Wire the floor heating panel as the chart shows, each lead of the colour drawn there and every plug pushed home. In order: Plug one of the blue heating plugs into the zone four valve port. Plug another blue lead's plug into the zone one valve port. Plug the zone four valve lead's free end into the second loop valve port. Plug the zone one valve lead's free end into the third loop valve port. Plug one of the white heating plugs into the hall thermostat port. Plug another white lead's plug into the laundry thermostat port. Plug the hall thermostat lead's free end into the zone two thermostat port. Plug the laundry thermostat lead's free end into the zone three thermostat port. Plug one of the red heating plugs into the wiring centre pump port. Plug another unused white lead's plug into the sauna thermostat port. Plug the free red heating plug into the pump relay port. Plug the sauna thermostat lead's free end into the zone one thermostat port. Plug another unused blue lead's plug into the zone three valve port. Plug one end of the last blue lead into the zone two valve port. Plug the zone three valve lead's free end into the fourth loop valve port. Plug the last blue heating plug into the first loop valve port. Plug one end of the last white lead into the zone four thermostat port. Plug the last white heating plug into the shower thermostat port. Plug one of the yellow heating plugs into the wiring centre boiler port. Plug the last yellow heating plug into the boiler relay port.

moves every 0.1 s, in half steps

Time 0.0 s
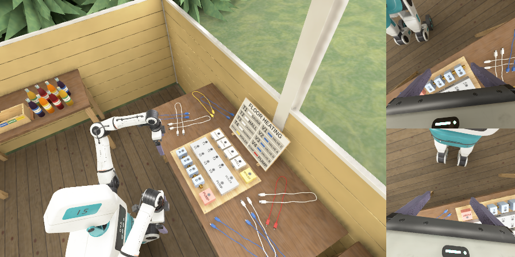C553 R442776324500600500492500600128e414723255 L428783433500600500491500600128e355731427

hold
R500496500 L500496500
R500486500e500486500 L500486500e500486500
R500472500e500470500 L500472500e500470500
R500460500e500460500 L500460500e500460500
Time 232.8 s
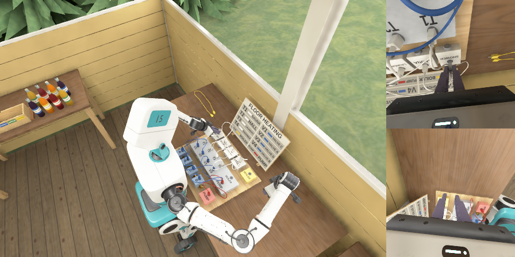C553 R572787356489597522412501453027e529743290 L518826483557576530453500588012e420779508

L500510500
L501510502
L500506500498500501500
hold
hold
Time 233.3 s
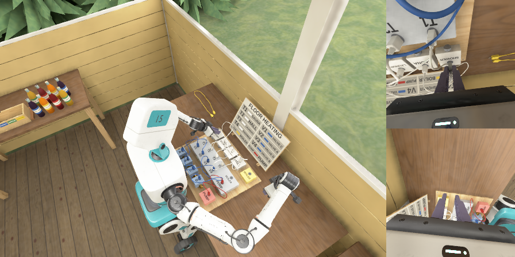C553 R572787356489597522412501453027e529743290 L518827483557576530453500588012e420779508

L500508500
L500514500
L500520500
L500524500
L500528500
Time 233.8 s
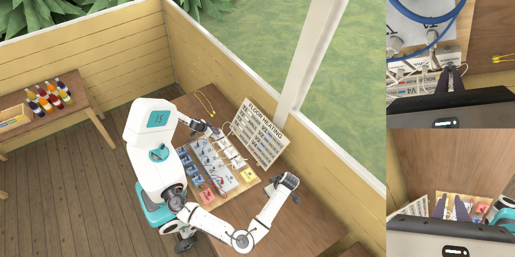C553 R572786356489597522412501453027e529743290 L518828483558575531453500588012e419780508

L501528502
L500524500
hold
hold
L500526500
L500528500
L500530500
hold
L500532500
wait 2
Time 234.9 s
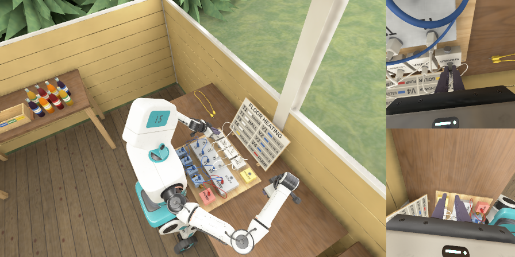C553 R572786356489597522412501453027e529743290 L518828483559575531453500588012e419780508

L500516500
L500502500497500505518
L500500500
hold
hold
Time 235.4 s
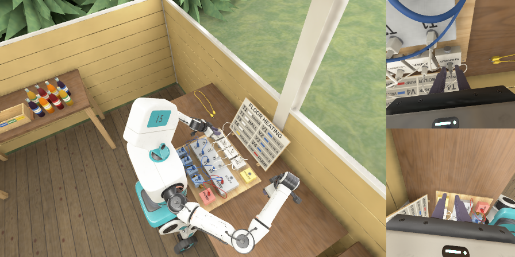C553 R572787356489597522412501453027e529743290 L518828483557576530453500588030e419780508

hold
L502498499
L500496500
L495492497
L490482494
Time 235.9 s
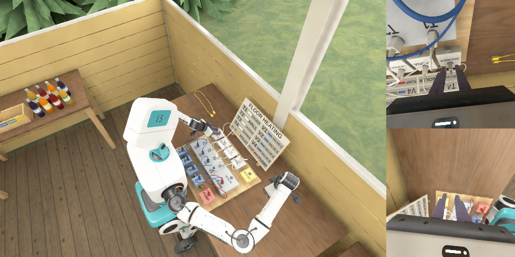C553 R572787356489597522412501453027e529743290 L518827483557576530453501588030e419780508

L483462492
L477442490
L472422489e503464512
L468410490499498502500
L464414505490490503500
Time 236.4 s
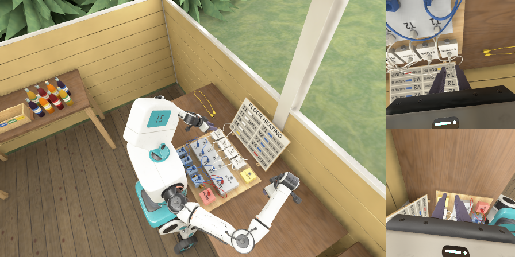C553 R572787356489597522412500453027e529743290 L510807480557577530452501588030e419772510

L460430529482482503500
L453456558472470505500
L448480579465458507500
L446496595459450511500
L444502603459444511500
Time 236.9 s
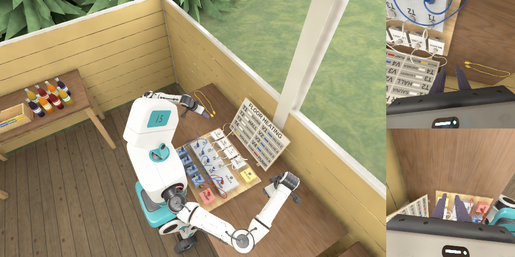C553 R572787356489597522412501453027e529743290 L496799500542588522423521560030e405764513

L443506608462442512500
L441506608465440515500
L441506608469438516500e484484500
L443506606472438518500e496488501
L443506608474436519500e515494502
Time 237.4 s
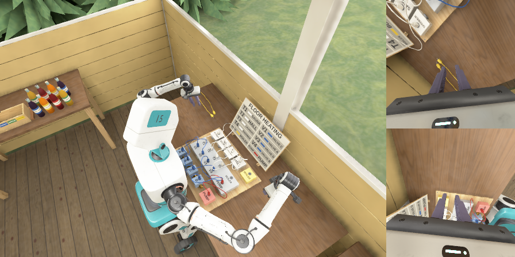C553 R572787356489597522412501453027e529743290 L480800530519598509402519500030e397759513

L445508605478436520500
L450506594485444520500
L458504579490454519500
L471504555495466514500
L482502534498478509500
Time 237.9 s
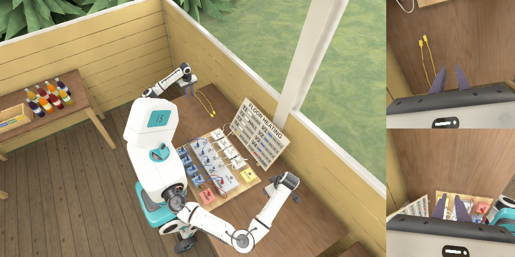C553 R572787356489597522412501453027e529743290 L468802550502600499410501455030e406759514

L490500517
L500500506502498501500
hold
hold
hold
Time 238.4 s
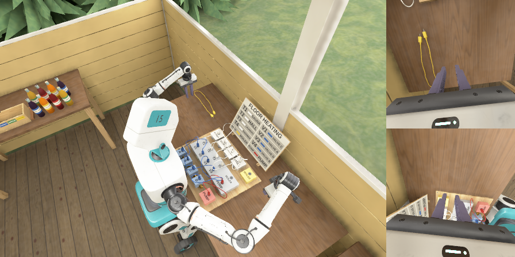C553 R572787356489597522412501453027e529743290 L468802552500600500412500453030e407759514

L510506497497496497503
L523514494491492490500
L543526489483486482500
L560536484475478475500
L577548478465472470500
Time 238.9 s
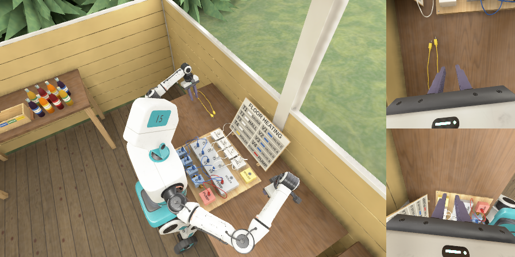C553 R572787356489597522412501453027e529743290 L479808549517597485420505441033e410762514

L587552476460468467500
L581548479461470471500
L568540482467476476500
L548528487477484483500
L529518492487490491500
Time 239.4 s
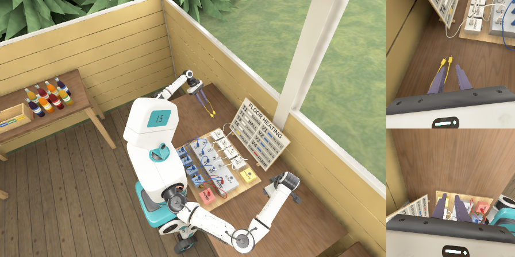C553 R572787356489597522412501453027e529743290 L497819544543583464435500424033e419770511

L513508495495494495500
L504502499
L501500502500500500500
L500500500
hold
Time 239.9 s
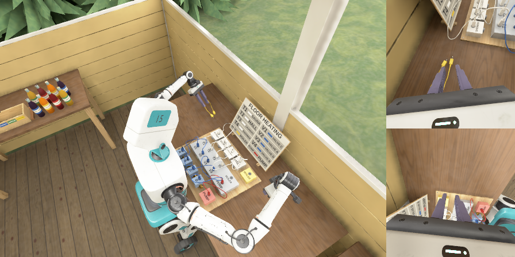C553 R572787356489597522412501453027e529743290 L498820543544582464437500422033e420771511

hold
hold
L504506499500500500479
L509516496
L518530489
L525542483
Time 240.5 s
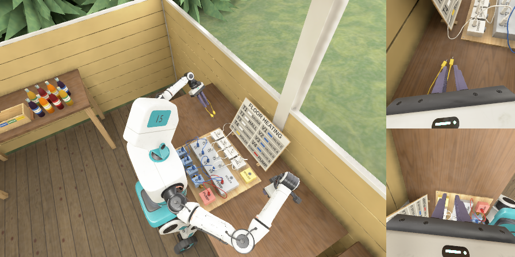C553 R572787356489597522412501453027e529743290 L500823542545582464437500422011e421772510

L528550480
L528552482
L523550486
L518544489
L511536493
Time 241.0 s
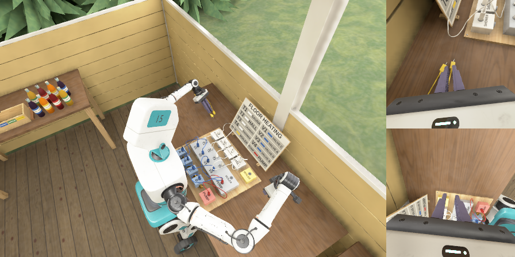C553 R572787356489597522412501453027e529743290 L507837538545582463437500422012e426777507

L503530497
L500522500
L501514502500500500521
hold
hold
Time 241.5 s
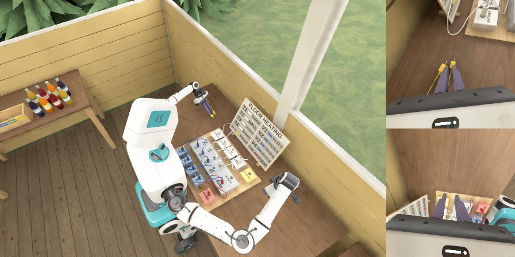C553 R572787356489597522412501453027e529743290 L508840538545581463437500422020e428778506

hold
L501510498
L502510493
L503508489e485504504
L507508486
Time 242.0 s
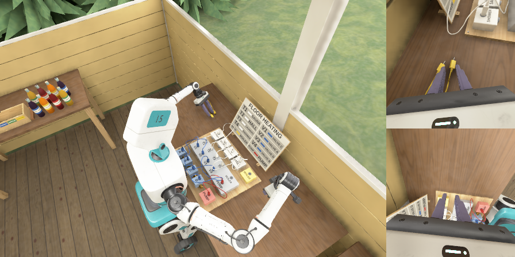C553 R572787356489597522412501453027e529743290 L508841537545582464437500422033e427779507

L507508480
L506506482
L503504489
L502502493
hold
